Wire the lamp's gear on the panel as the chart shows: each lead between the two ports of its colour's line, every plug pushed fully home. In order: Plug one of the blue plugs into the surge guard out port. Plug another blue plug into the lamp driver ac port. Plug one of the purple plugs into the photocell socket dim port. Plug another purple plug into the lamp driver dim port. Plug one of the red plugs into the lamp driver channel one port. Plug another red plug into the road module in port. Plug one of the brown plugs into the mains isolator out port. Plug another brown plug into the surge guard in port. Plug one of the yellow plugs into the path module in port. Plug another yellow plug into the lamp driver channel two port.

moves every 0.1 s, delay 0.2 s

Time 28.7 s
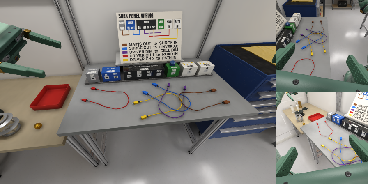C543 R573533296416534543540486590110e628577238 L441535321591539515506522403110e370560261 E507544

hold
R500497499e503494495 L500497499e499495498
R500491498e507483486 L500490498e497485495
R500483498e509471480 L500482498501500500500e496475493
R500475498501500500500e509464481 L499475498e497469494
R500472499e508462484 L499473499e498469496
R500475500e506465487 L500475500e500473498
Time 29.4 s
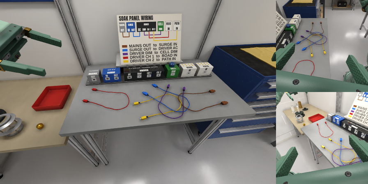C543 R573532298416534543540486590110e632571234 L441534323591539515506523403110e369556262 E507544

R500479500e503471488 L500479500e500476498
R501479500e502471489 L500479500e500476497
R501477500500501500500e503469489 L500477500e500475498
R500479500e503469490 L500478500e501476498
R500481500e502471490 L500481500e500477498
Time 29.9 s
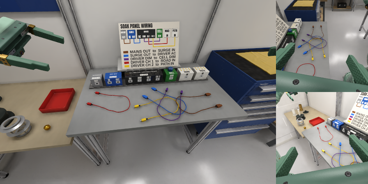C543 R574531302416534543540485590110e634566233 L442533327591539515506523403110e370554265 E507544

R501484501e502473489 L500485501e500478496
R501491501e502481490 L500492501e500485497
R500497501e501490494 L500498501499500500500e499493499
Le500499500
hold
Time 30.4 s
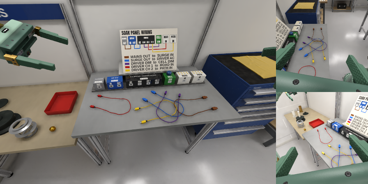C543 R574533305416534543540486590110e636563231 L442536331591539514506522403110e370554266 E507544

hold
hold
B501500501
B504501503
B508502505
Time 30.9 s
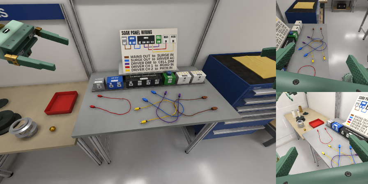C543 R574533305416534543540486590110e636563231 L442536330591539514506522403110e370554266 E507544

R500500501499500500500 B513503508
B517504511
B520505514
B523506516
L500499499 B527507517
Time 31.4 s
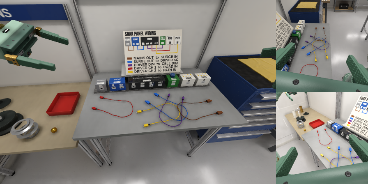C543 R574533305416534542540486590110e636562230 L442536330591539514506522403110e370554266 E507544

B529507519
B530507520
B531508521
B531508521
B532508521
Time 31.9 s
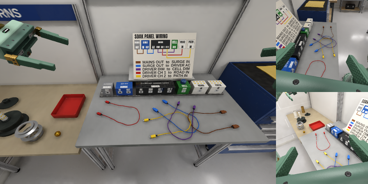C543 R574534305416534542540486591110e636562230 L442536330591539514506522403110e370554266 E507544

B531508520
B529507519
B527506518
B525506516
B522506515
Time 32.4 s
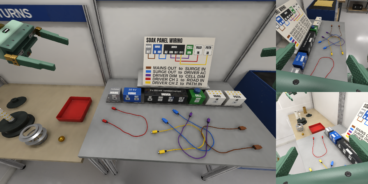C543 R574533305416534542540486591110e636562230 L442536330591539514506522403110e370554266 E507544

B518505512
B514503509
B511502507
B506501504
hold
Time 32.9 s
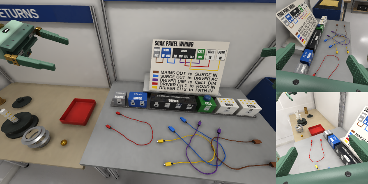C543 R574533305416534542540486591110e636562230 L442536330591539514506522403110e370554266 E507544

hold
hold
hold
hold
E497504
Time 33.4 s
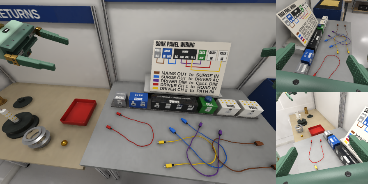C543 R574533305416534542540486590110e636562230 L442536330591539514506522403110e370554266 E507544

E486517
E474532
E471536
hold
hold
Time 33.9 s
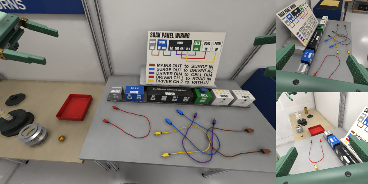C549 R568531312413534536533486593110e635560242 L434534327590539521513522403110e367552257 E502549

hold
hold
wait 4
R497499500501499501500
R493499500502497502500e500500501
R487498500504495504500e500499502
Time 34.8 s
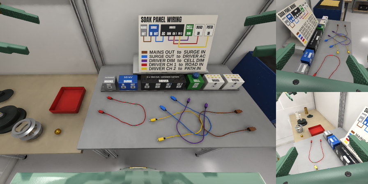C551 R565531315412534532530486595110e635560248 L431533325589539525517522404110e367551253 E500552

R481497501505493507500e499501504
R476496502506492510500e498502506
R474495503507492512500e498501506
R472495504507493515500e498501506
R472495507506495517500e498501507
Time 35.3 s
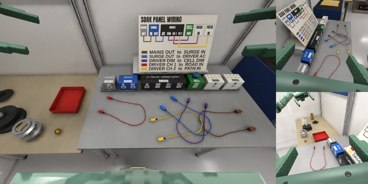C551 R555529316405521524520481596110e634559251 L431533325589539525517522404110e367551253 E500552

R473497512505499518500e498501507
R476501518502503518500e498501507
R479508523499507517500e498501507
R482517528496512514500e498500507
R485530533492516510500e498500507
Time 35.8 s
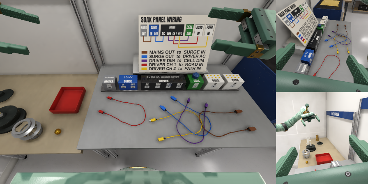C551 R541528321403489520522480595110e633560255 L431533325589539525517522404110e367551253 E500552

R489544534488519504500e498500506
R492559532485520498500e498499506
R496572526483520492500e499497506
R500582517481518486500
R503588506480515481500
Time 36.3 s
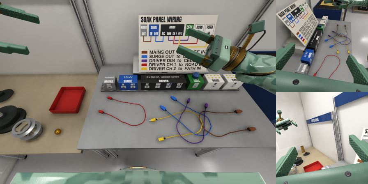C551 R534549338415486550551500586110e631560259 L431533325589539525517522404110e367551253 E500552

R507588495480511478500e499495505
R511585485480508476500e500494504
R513577477481505477500e500495503
R513566474483502479500e500496503
R513555473485499482500
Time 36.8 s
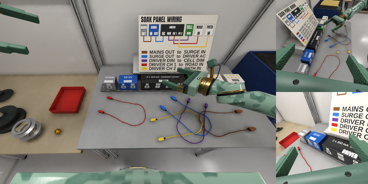C551 R536593338432534564570505571110e631559260 L431533325589539525517522404110e367551253 E500552

R511542475488498485500
R509528481492499489500
R505516488495499493500
R502507495
hold
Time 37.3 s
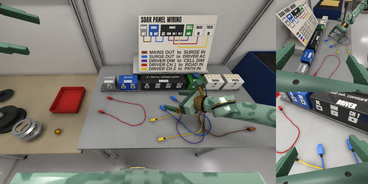C551 R542617327445563554570500571110e631558261 L431533325589539525517522404110e367551252 E500552

hold
hold
hold
R496511498499500500460
R492523496499500500460
R490529495500500500460
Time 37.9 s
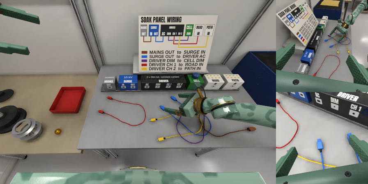C551 R542618326446565553570500572110e630559262 L431533325589539525517522404110e367551253 E500552

R491527495500499500473
R495517496
R499505498
hold
hold
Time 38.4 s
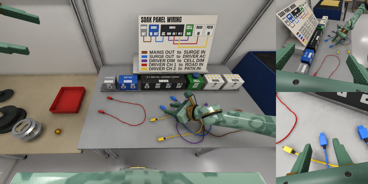C551 R538630324445565552569501572045e627566263 L431533325589539525517522404110e367551252 E500552

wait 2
R494506507501500500488
R488512513501500500487
R489515511
R495514505
R499509501
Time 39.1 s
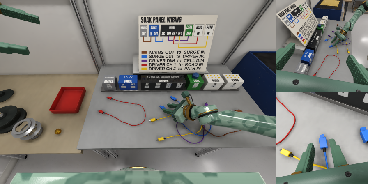C551 R534633328445565553569500572032e623570266 L431533325589539525517522404110e367551252 E500552

R499503500500500500468
R500500500
hold
hold
hold
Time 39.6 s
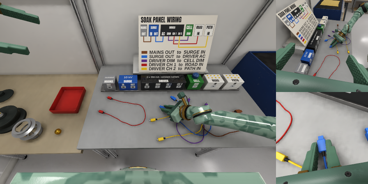C551 R533636329445565552569500572017e623572267 L431533325589539525517522404110e367551252 E500552

hold
R499494500
R496486501500501500500
R486476504500504500500
R475470508500508499500
R463470512501517499500
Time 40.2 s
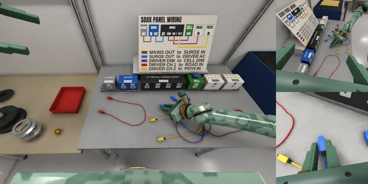C551 R531631329446565554571500571017e622571268 L431533325589539525517522404110e366551253 E500552

R456475515502525499500
R452484516502530499500
R452494515502531499500
R455505516502531500500
R459512519502529500500
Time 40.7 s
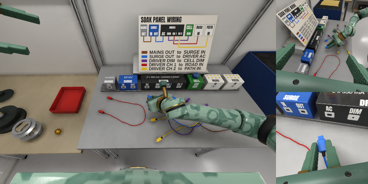C551 R510621337474565571594500534017e595589280 L431533325589539525517522404110e367551252 E500552

R469515522502521500500
R479515524501513500500
R488512521
R493508515500502500500
R497504507
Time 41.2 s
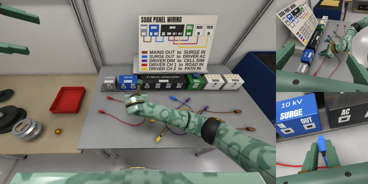C551 R495628348499565576600500501017e565596283 L431533325589539525517522404110e367551252 E500552

hold
hold
hold
hold
hold
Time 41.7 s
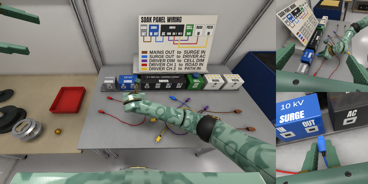C551 R494629350500565576600500501017e563595284 L431533325589539525517522404110e367551252 E500552

hold
R500500500
R498499501
R494497503501500501500
R491496504501500502500
R490496504501501503500
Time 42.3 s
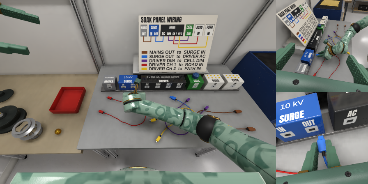C551 R493629351499565576600500501017e562595285 L431533325589539525517522404110e367551252 E500552

R492496503
R496498502501500501500
hold
hold
hold
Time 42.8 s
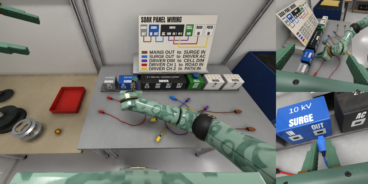C551 R490628352498564577600503500017e560594285 L431533325589539525517522404110e367551252 E500552

hold
hold
hold
R501498501
R501498504500501500500
R501498505
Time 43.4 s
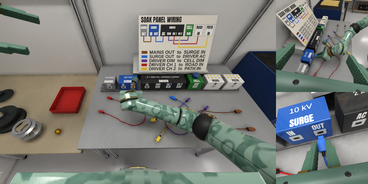C551 R490628352498564577600503500017e560594285 L431533325589539525517522404110e367551252 E500552

R500499505
R500499505
R500499505
R500500505
R501500506
